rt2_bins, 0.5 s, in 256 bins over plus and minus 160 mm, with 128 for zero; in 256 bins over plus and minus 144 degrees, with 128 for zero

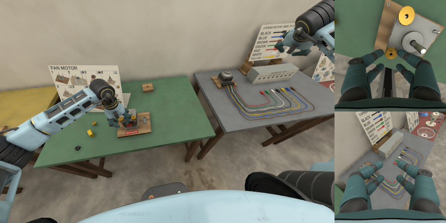R 523 -609 1239, 47 -67 -57, -82 -58 0, 28, tips 18 -22 131, 19 22 131, -19 22 131, -19 -23 131. L 483 171 940, 0 0 -100, 34 -94 0, 28, tips 19 22 131, 19 -22 131, -19 -22 131, -19 21 131. Base. Camera 127 -14 1444, 60 -10 -79, -17 -99 0

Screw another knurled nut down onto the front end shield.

0 128 128 128 128 128 128 191 128 128 128 128 128 128 128 128 128 128 128 128 129 137 128 128 128 97 246 128 115 122 128 149 118 128 149 118 128 108 119 128 128 128
